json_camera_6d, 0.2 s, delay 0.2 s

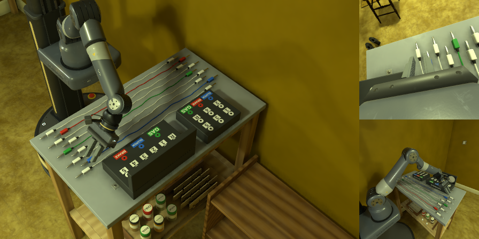R -318 132 1579, -49 83 25, -70 -55 46, 23. Base. Camera 2144, 2 -66 -75
{"arm": {"position": [-0.318, 0.132, 1.579], "rotation": [-0.522, -0.050, -0.852, -0.697, -0.551, 0.459], "gripper": 0.023}, "base": [0.000, 0.000, 0.000]}

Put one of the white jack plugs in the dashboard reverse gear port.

{"arm": {"position": [-0.331, 0.164, 1.590], "rotation": [-0.517, -0.056, -0.854, -0.703, -0.541, 0.461], "gripper": 0.023}, "base": [0.000, 0.000, 0.000]}
